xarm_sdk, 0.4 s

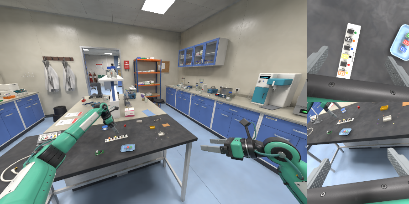R 603 -30 232, 27 88 -39, 89 -38 -24, 110. L 680 614 111, 32 -25 -91, -65 -76 -1, 110. Camera 141 40 553, 87 39 -29, 41 -91 0
right.set_servo_cartesian([602.9, -30.1, 231.9, -148.0, -62.8, 37.9])
right.set_gripper_position(850)
left.set_servo_cartesian([680.5, 613.7, 110.8, -179.2, -24.0, -40.7])
left.set_gripper_position(850)

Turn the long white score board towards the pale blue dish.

right.set_servo_cartesian([602.6, -30.1, 231.7, -148.0, -62.9, 37.9])
left.set_servo_cartesian([685.5, 635.0, 93.5, -179.8, -20.7, -42.3])
